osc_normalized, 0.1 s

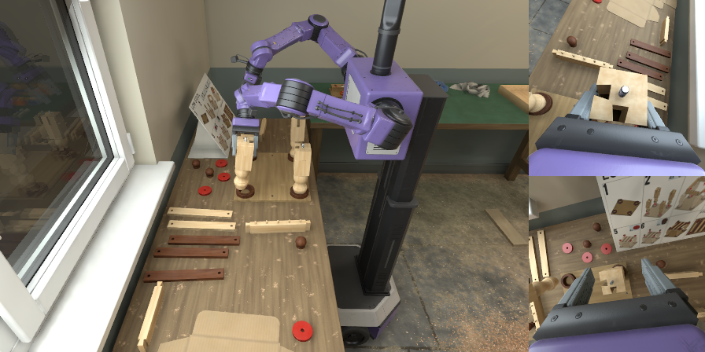R 544 -232 305, 43 0 -90, -1 -100 -1, 84. L 508 102 238, 3 66 -75, 99 10 12, 62. Base. Camera 411 1128 897, 2 -80 -60, -100 -2 0

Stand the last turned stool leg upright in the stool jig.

[0.000, 0.000, 0.000, 0.000, 0.000, 0.000, -0.79, 0.013, -0.050, -0.012, 0.020, 0.035, -0.019, 0.10, 0.000, 0.000, 0.000]
